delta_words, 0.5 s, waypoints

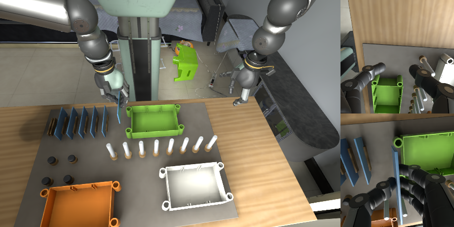R -147 519 407, 13 99 -3, 98 -13 12, 0, tips 0 -8 145, 23 8 147, 0 8 146, -23 8 146. L 283 474 418, 1 100 0, 11 0 -99, 38, tips 0 29 145, 23 -103 129, 0 -27 147, -23 -103 129. Base. Camera 1458, 7 82 56, 100 -9 0

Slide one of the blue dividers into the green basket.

R right 169 down 53 away 16 tipnear 1 tipright 1t500516491i500491497m500492496r500492496 L right 0 tipaway 0 open 1t500500500i500500500m500500500r500500500 B500500500
